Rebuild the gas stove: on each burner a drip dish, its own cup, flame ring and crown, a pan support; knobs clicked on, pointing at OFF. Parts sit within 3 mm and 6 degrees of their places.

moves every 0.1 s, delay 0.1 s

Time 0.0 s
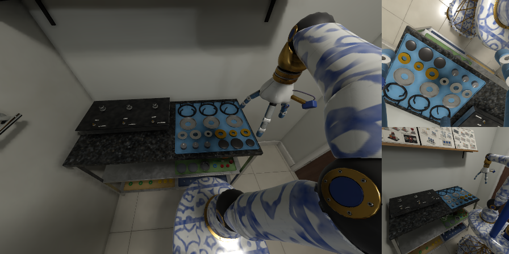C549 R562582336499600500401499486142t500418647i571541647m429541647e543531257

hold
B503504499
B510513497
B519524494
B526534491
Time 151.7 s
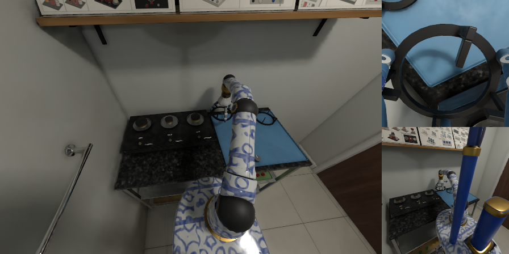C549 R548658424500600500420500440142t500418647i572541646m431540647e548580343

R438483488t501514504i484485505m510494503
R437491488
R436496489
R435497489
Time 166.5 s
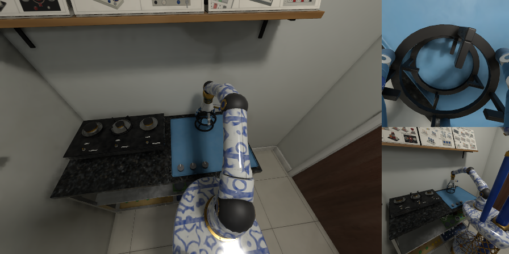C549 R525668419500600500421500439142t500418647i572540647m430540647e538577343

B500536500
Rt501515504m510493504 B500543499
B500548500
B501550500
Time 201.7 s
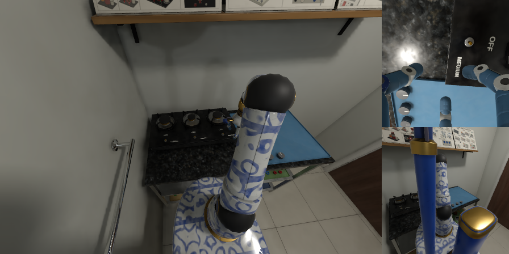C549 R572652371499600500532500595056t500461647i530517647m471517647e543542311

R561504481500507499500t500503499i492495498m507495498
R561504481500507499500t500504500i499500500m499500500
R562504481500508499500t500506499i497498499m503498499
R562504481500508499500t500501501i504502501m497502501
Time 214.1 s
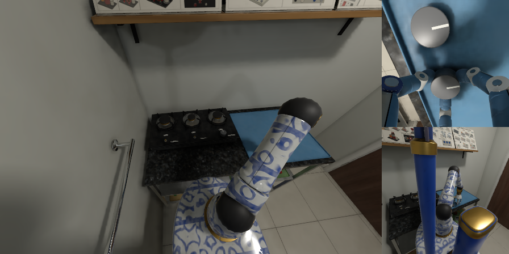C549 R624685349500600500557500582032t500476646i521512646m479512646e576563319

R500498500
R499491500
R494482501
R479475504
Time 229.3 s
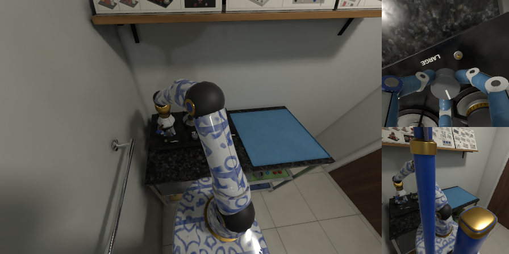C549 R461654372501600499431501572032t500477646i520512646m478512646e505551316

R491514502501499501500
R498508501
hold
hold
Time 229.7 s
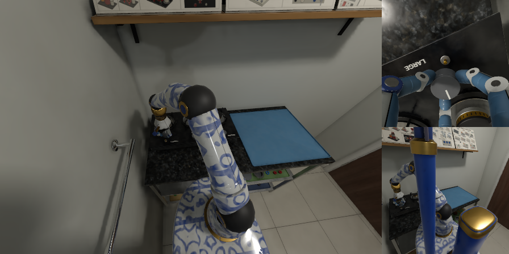C549 R458658372500600500430500572032t500477646i520512646m478512646e503553318

R499502495500499500500
R498505490500498500500
R497505490500497500500
R498505492500497500500
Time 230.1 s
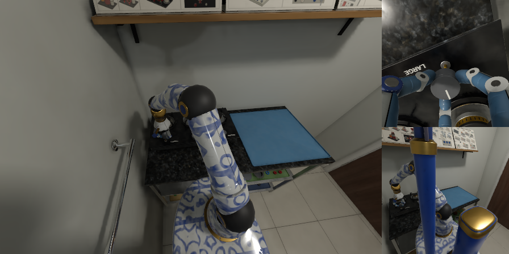C549 R457660369500600500428500570032t500477646i520512646m478512646e503552317

R499505495500497500500
R499505497
R500506499500499500500
R500507500i466478473m537480473
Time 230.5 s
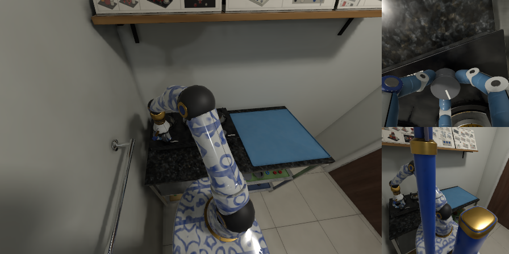C549 R457662368500600500426500568032t500477646i520512646m478512646e502553317

R500506500
R500505500
hold
R500501500
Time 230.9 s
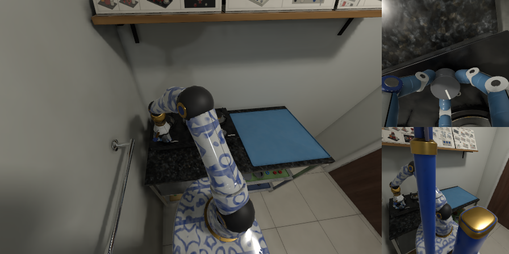C549 R457664368500600500426500567032t500476646i520512646m479512646e501554318

hold
hold
R500503500
R500506500
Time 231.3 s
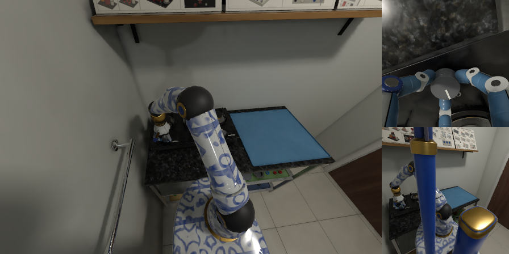C549 R457665368500600500426500567032t500476646i520512646m479512646e501554318

R500507500
R500507500
R500509500
R500510500
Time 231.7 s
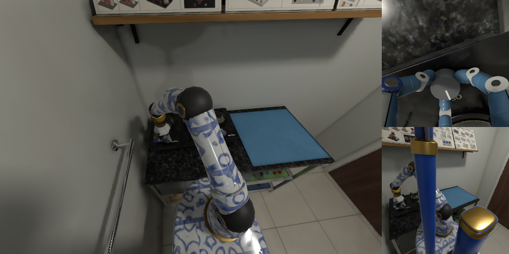C549 R457667368500600501426500568032t500476645i520512645m479512646e501555319

R500510500i465479474m536479474
R500509500
R500505500
R500500500
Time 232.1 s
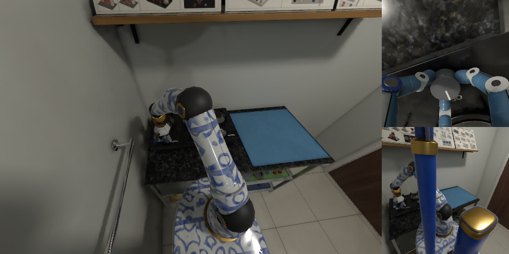C549 R457666368500600500426500567032t500477645i520512645m478512646e501555319

R500498500
R500496500
hold
hold
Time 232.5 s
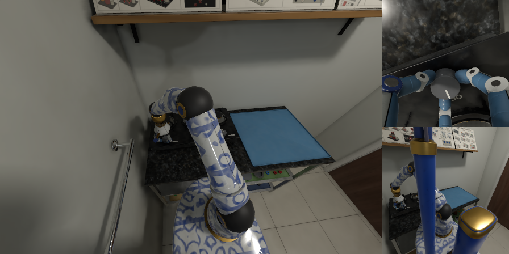C549 R457666368500600500426500567032t500476645i520512646m478512646e501554318

Rt500523489i472483482m529484482
R500497500t500508497i489494496m511494496
Rt500499500i500500501m500500501
R500498500t500499500i501500500m499501500
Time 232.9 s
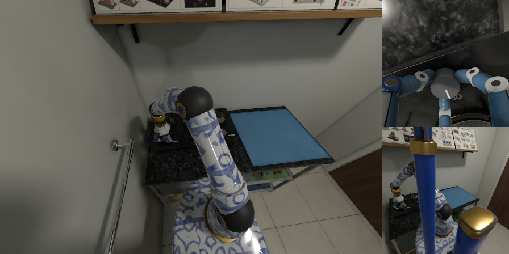C549 R457666368500600500426500567035t500475646i521513647m477513647e501554318

Rt500499499i501501499m499501499
R500498500t500499499i501501499m499501499
R500491499t500495499i505503499m495503499
R502483499t500496500i504502500m497502500
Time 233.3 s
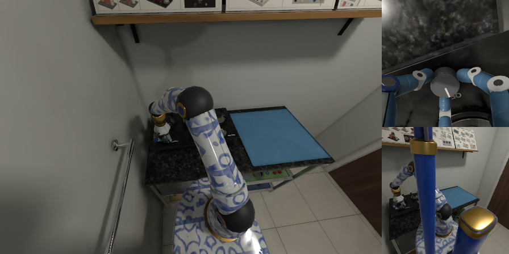C549 R457664368500600500426500567040t500472645i523514646m475514646e502553317

R510473501t500491501i508504500m494504500
R519467502t500488501i511506500m490506500
R531468503t500484501i514508501m486508501
R540473505t500483500i516509500m484509500
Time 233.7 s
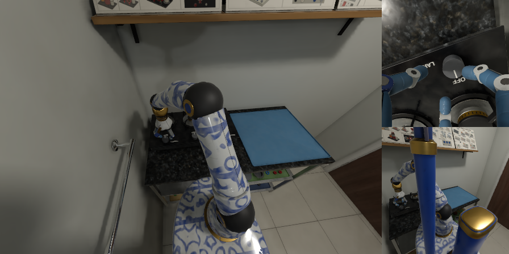C549 R465651369499600501426499567065t500459646i534520646m465520646e509547312

R540479505t500488500
R535483504i507504500
R526488503
R517493502
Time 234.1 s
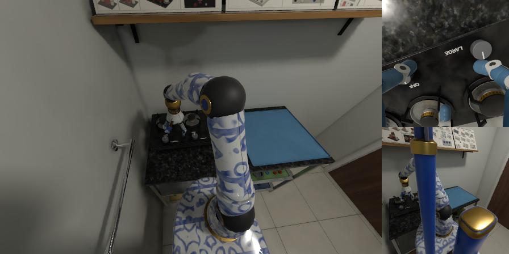C549 R479643371499600501426499567090t500447646i546526647m454526646e517542308

R509496502
hold
R500500500
hold
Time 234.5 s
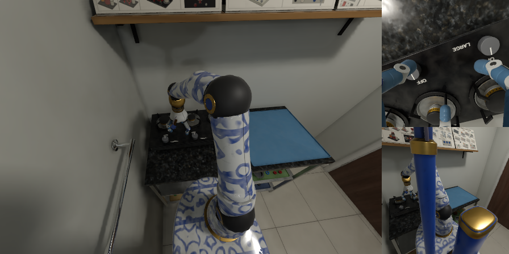C549 R482643371500600500426499567090t500447646i546527647m454526646e518541308

hold
hold
hold
hold
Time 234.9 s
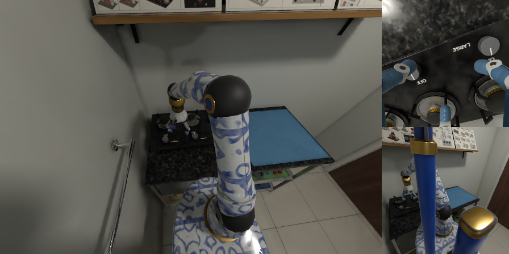C549 R482643371500600500426500567090t500447646i546527647m454526646e518541308

hold
hold
hold
hold
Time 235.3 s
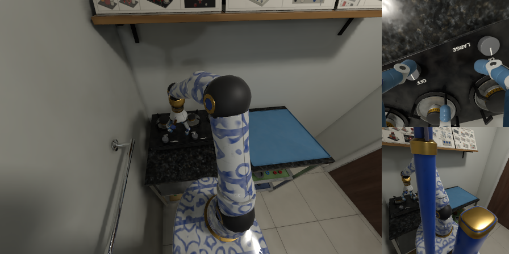C549 R482643371500600500426500567090t500447646i546527647m454526646e518541308

hold
hold
hold
hold
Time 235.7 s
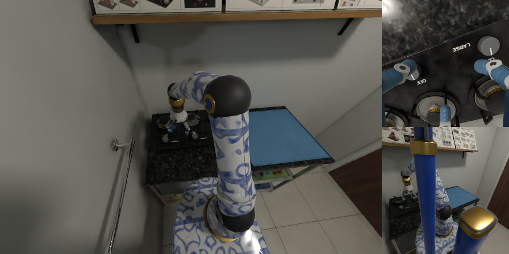C549 R482643371500600500426500567090t500447646i546527647m454526646e518541308

hold
hold
hold
hold
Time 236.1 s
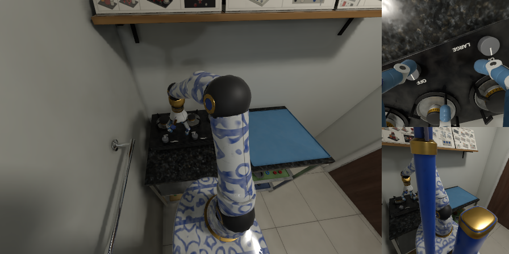C549 R482643371500600500426500567090t500447646i546527647m454526646e518541308

done
